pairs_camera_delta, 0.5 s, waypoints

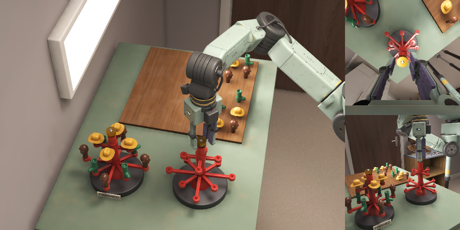R 77 64 1497, 1 71 71, 84 -39 37, 36. Base. Camera 1320, -2 -70 -71

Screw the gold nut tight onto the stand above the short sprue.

position x=+0 y=+1 z=+1 rotation rx=-0.7 ry=-41.5 rz=-42.0 | base forward=+0 left=+0 turn_left=+0.0
